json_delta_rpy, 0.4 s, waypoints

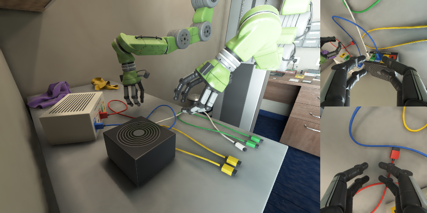R 553 -227 59, -7 12 -99, 87 50 0, 23, tips 18 -19 147, 18 19 147, -18 19 147, -18 -19 147. L 577 72 147, 34 -52 -79, 32 85 -42, 35, tips 18 25 146, 18 -26 147, -18 -25 147, -18 26 146. Base. Camera 913 319 325, -62 -66 -41, -72 69 -2

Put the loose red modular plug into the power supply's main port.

{"right": {"position": {"x": 3.8, "y": 10.8, "z": 3.1}, "rotation": {"roll": 0.3, "pitch": -0.3, "yaw": -1.5}, "grip": 0.27, "thumb": {"thumb_x": 0.0, "thumb_y": -6.0, "thumb_z": 0.0}, "index": {"index_x": 0.0, "index_y": 6.0, "index_z": 0.0}, "middle": {"middle_x": 0.0, "middle_y": 6.0, "middle_z": 0.0}, "ring": {"ring_x": 0.0, "ring_y": -7.0, "ring_z": 0.0}}, "left": {"position": {"x": 0.2, "y": 10.6, "z": -0.1}, "rotation": {"roll": 0.0, "pitch": 0.1, "yaw": 0.1}, "thumb": {"thumb_x": 0.2, "thumb_y": 0.2, "thumb_z": 0.3}, "index": {"index_x": 0.0, "index_y": -0.1, "index_z": 0.1}, "middle": {"middle_x": 0.0, "middle_y": -0.3, "middle_z": 0.1}, "ring": {"ring_x": 0.0, "ring_y": 0.1, "ring_z": -0.1}}, "base": {"forward": 0.1, "left": 0.0, "turn_left": 0.0}}
